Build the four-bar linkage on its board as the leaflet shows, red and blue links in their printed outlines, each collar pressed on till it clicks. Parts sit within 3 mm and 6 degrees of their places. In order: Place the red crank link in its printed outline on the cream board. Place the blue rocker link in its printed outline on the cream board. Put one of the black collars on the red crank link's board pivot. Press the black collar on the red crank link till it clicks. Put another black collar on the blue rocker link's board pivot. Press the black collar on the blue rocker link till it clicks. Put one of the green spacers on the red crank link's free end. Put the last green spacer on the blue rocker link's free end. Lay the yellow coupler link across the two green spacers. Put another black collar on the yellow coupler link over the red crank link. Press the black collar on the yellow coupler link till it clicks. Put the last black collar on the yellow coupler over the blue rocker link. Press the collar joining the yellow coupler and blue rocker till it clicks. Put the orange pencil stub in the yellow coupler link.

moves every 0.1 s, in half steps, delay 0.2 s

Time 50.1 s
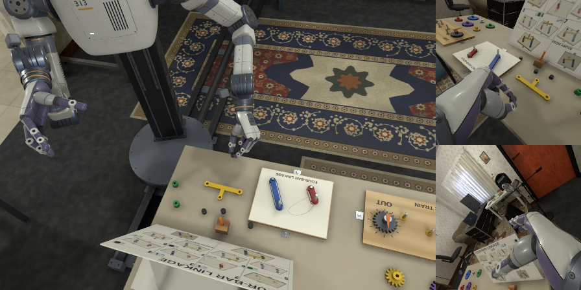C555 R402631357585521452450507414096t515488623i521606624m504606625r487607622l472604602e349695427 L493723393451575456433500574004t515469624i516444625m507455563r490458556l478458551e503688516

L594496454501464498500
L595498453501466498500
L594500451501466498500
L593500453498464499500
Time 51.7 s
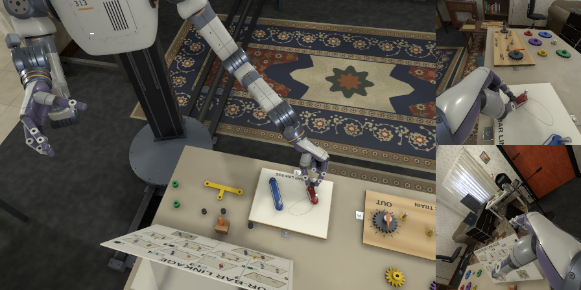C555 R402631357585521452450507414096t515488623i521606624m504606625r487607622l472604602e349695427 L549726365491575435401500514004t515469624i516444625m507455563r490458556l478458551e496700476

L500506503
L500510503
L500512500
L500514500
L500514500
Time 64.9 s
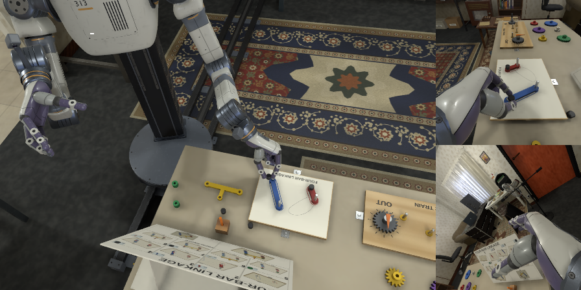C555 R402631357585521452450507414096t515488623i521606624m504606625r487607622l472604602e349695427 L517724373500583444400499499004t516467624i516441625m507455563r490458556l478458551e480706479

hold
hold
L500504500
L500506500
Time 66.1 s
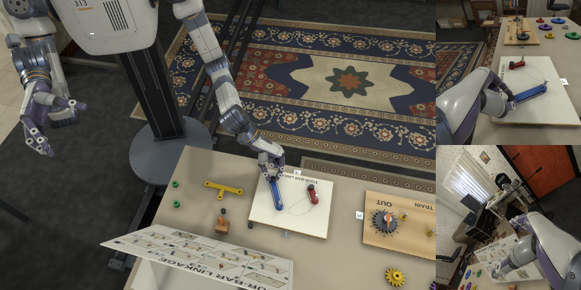C555 R402631357585521452450507414096t515488623i521606624m504606625r487607622l472604602e349695427 L520729374502583444400500497004t516467624i516441625m507455563r490457556l478458552e479707480

L500498500t500498500i500502500
L500492500t500501500i500499500
L498484499t500503500i500497500
L496478499t500505500i500495500
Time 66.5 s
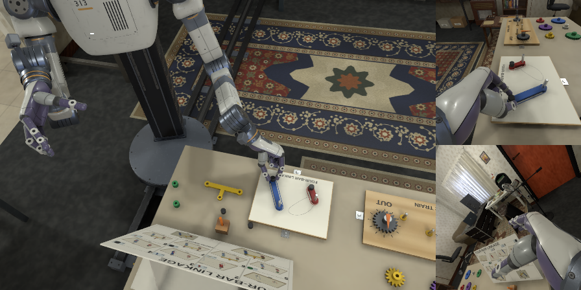C555 R402631357585521452450507414096t515488623i521606624m504606625r487607622l472604602e349695427 L519729374502583444400500497005t516468625i515440626m507455563r490457556l478458552e479707480

L491478499t499508500i499492500m500502503r500501502l501501503
L478486499t499505500m500501504r500502506l500501503
L467496498m499501507r500501505l501502505
L472506497i500499500m499500504l500500503e489504502
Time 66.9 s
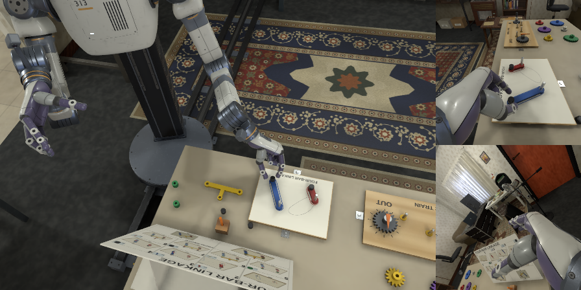C555 R402631357585521452450507414096t515488623i521606624m504606625r487607622l472604602e349695427 L518725373502583444400500497014t516474625i515433626m507456564r490458558l478459553e479707480

L487516498m500502504r500500502l500500502e498502503
L497528500m500501504r500500502l500500502e498500506
L499538502r500500502e494502508
L497548500502500504500i499500500r500500502e493502507
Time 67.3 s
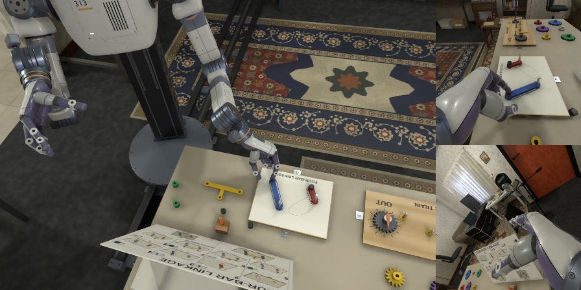C555 R402631357585521452450507414096t515488623i521606624m504606625r487607622l472604602e349695427 L514726373503583444400501496016t515475625i515432625m506457570r490459563l478460557e477707480

L496556499m500499502l501500501e491504506
L494556498e492502504
Lr500501501e493502503
L494536498i497498502l500501501
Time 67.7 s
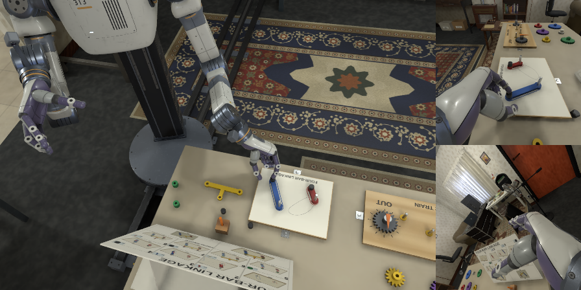C555 R401630358585521452450507414096t515488623i521606624m504606625r487607622l472604602e349695427 L515727373505581442400504496015t515475625i517433624m506457574r490459565l478460559e476707481

L494518498r500501501
L497502498i497498502
L502490497i496498501
L523490499
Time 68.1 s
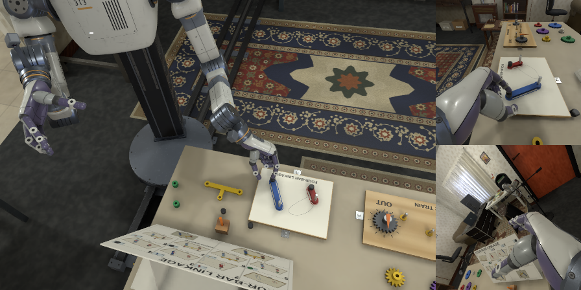C555 R401631358585521452450507414096t515488623i521606624m504606625r487607622l472604602e349695427 L514726373504582443400503496016t515475625i516432626m506457574r490460566l478461560e476707481

L539494501i498500499e528492498
L532510503i500501499
L513524502i501501499
L502526501
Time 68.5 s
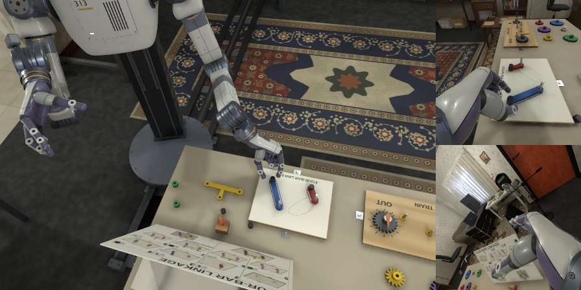C555 R402631357585521452450507414096t515488623i521606624m504606625r487607622l472604602e349695427 L519725373502583444400500496017t515475625i514431626m506457574r490460566l478461560e478707479

L498516499
L500508500
L500504500
hold
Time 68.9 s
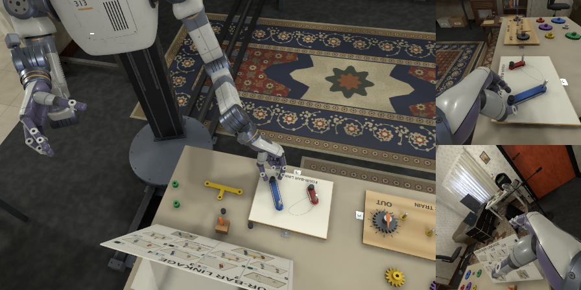C555 R402631357585521452450507414096t515488623i521606624m504606625r487607622l472604602e349695427 L519729373502583444400500496016t515475625i515431626m506457574r490460566l478461560e479707480

hold
Lt500494500i500505500
hold
Li500506500
Lt500495500i501506500
Lt500495500i501506500
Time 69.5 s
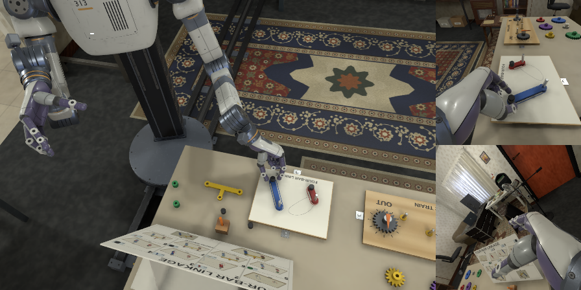C555 R402631357585521452450507414096t515488623i521606624m504606625r487607622l472604602e349695427 L519730373502583444400500496010t515471625i515435626m506457574r490460566l478461560e479707480

Lt500495500i501506500
Lt500497499i500504499
Lt501491497i501510497m500500498r500500498l501500498
Lt501484494i502516493m500500497r500500497
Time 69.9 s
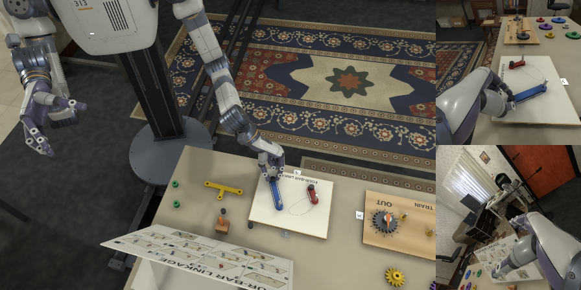C555 R402631357585521452450507414096t515488623i521606624m504606625r487607622l472604602e349695427 L519729373502583444400500496004t515468625i516440626m506457574r490460566l478461560e479707480

Lt502482494i503517493m500500497l501499497
Lt501481494i503518493m500500497r500500497
L500496500t501482494m500500497r500500497l501500497
L500494500m500500497r500500497l500500498
L500494500m500500497r500500497l500500498
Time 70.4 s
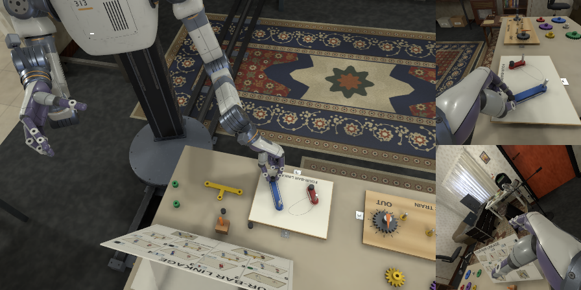C555 R402631357585521452450507414096t515488623i521606624m504606625r487607622l472604602e349695427 L519730373502583444400500496003t515467624i516441625m506456571r490460562l479460557e479707480

L500494500m500500497r500499497l500500498
hold
Lm500500497r500499498l500499498
hold
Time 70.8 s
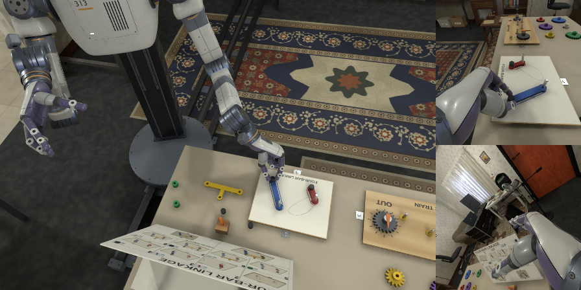C555 R402631357585521452450507414096t515488623i521606624m504606625r487607622l472604602e349695427 L519729373502583445400500496003t514466624i516441626m507456567r490460559l479460554e479707480

hold
L499498502t501491497i501509497
L499500502t501500500i500501500m500500501r500500501l500501501
Lt500502500i500498500
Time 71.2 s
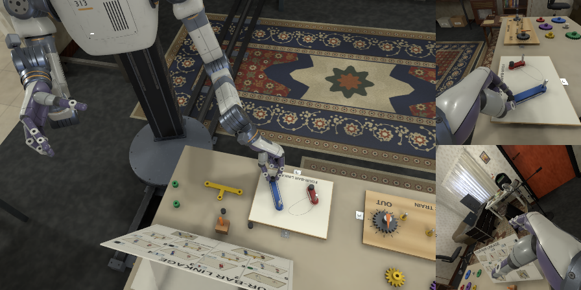C555 R402631357585521452450507414096t515488623i521606624m504606625r487607622l472604602e349695427 L519729373502583444400500496003t514466624i516441626m507456565r490459557l478459552e479707480

L499498502t500504500i499496500
L499484502t500510499i499490499m500500502r500500502l500500502
L493470503500502500500t501508500i500490499m500499504r500500503l500500503
L474468501498508499500i500494500m500500504r500500504
L452478502497514500500m499499504r500500504l500500503e500500517
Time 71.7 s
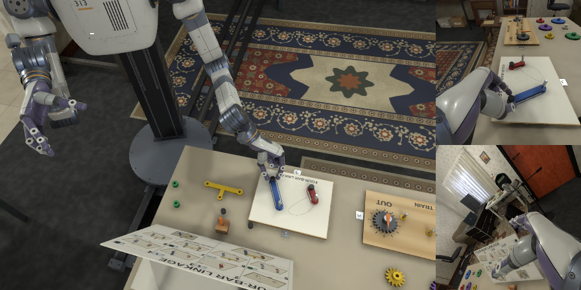C555 R402631357585521452450507414096t515488623i521606624m504606625r487607622l472604602e349695427 L519728374502583444400500496010t514472624i515436626m507456566r490459559l478460553e479707480

L428486505497522500500m499501505
L412488506497528500500t500499500m500501504r500500502
L402492506496532502500r500500502l501500502
L398494506496534502500e493500537
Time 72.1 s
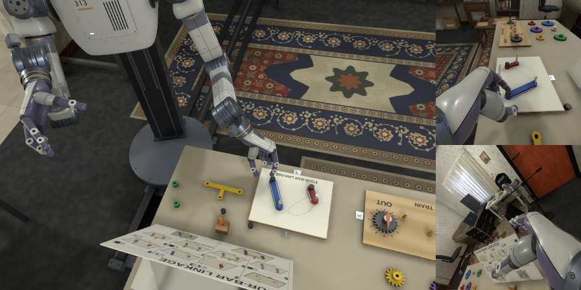C555 R402631357585521452450507414096t515488623i521606624m504606625r487607622l472604602e349695427 L510723374497582443400500506019t515477624i515429626m506456571r490459563l478460557e478707483

L398496506494534501500e497498535
L398498506494534501500e496498529
L398500506496532502500e494500525
L395500506496534502500e496500519
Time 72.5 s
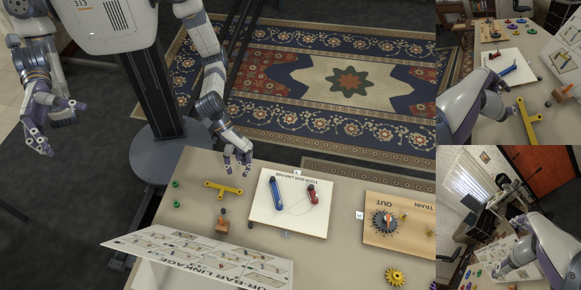C555 R402631357585521452450507414096t515488623i521606624m504606625r487607622l472604602e349695427 L489721375483580443404500528018t515476624i515430626m507457574r490459565l479461559e476707490

L398502506495534504500r500501501e498498516
L396502504495534504500e499498512
L398506506497532505500e498498506
L400508505498532503500
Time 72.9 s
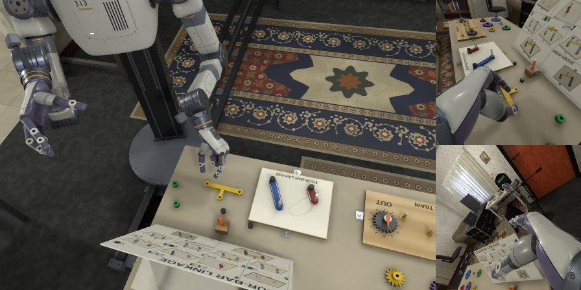C555 R402631357585521452450507414096t515488623i521606624m504606625r487607622l472604602e349695427 L467721377469578446413500550018t515476624i515430626m507457574r490460566l479461559e475707494

L410510505498530503500
L424510503496526502500
L446512503498518503500
L464512502499512502500
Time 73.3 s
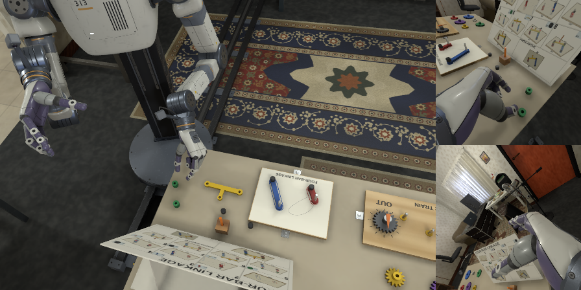C555 R402631357585521452450507414096t515488623i521606624m504606625r487607622l472604602e349695427 L447722378457577453426500567018t515476624i515430626m507457574r490460566l479461559e474707495

L483508500
hold
hold
hold
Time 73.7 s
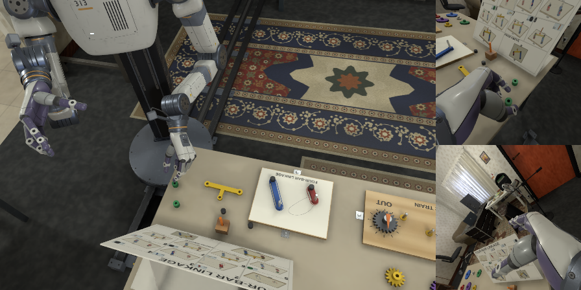C555 R402631357585521452450507414096t515488623i521606624m504606625r487607622l472604602e349695427 L438725378452576456433500574018t515476624i515430626m507457574r490460566l479461559e473707495

L507510493
L514522488
L512538487e511498495
L507546493e507500500
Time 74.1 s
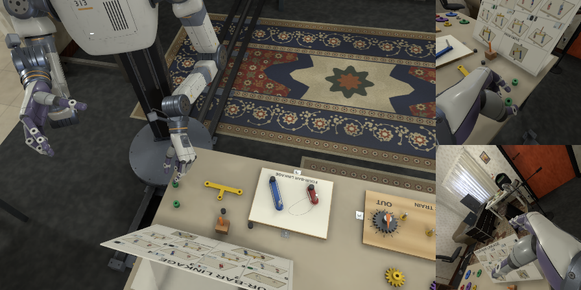C555 R402631357585521452450507414096t515488623i521606624m504606625r487607622l472604602e349695427 L439726377452576456433500574018t515476624i515430626m507457574r490460566l479461559e473707494

L501540498
L500528500
L500514500
hold
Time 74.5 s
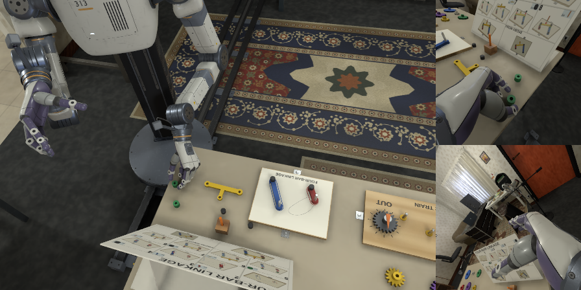C555 R402631357585521452450507414096t515488623i521606624m504606625r487607622l472604602e349695427 L440734376451576456433500574018t515476624i515430626m507457574r490460566l479461559e475707494

hold
Lt500495500i500506500
hold
Lt500495500i500506500
Lt499495500i500506500
